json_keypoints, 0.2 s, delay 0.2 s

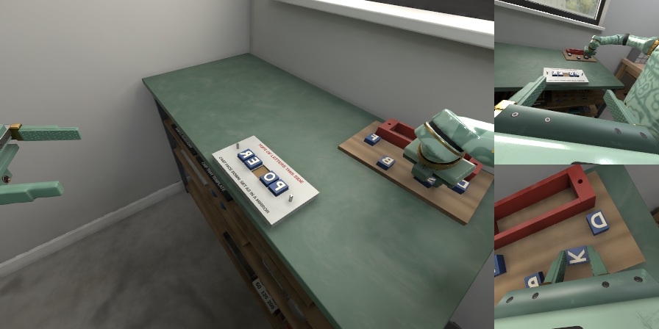R 515 -458 33, 26 -51 -82, -89 -46 1, 39. L 399 274 214, 29 -93 -21, -95 -30 -2, 110. Base. Camera 172 -1 433, 69 0 -72, -1 -100 0
{"right": {"points": [484.2, -396.5, 131.3, 541.4, -444.4, 32.8, 488.9, -471.4, 33.1]}, "left": {"points": [363.8, 386.4, 238.3, 337.1, 255.1, 212.3, 461.2, 293.7, 214.8]}, "base": [0.0, 0.0, 0.000]}

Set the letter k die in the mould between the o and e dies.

{"right": {"points": [481.9, -393.6, 153.2, 539.0, -440.1, 54.7, 492.0, -466.9, 55.0]}, "base": [0.0, -0.1, 0.000]}
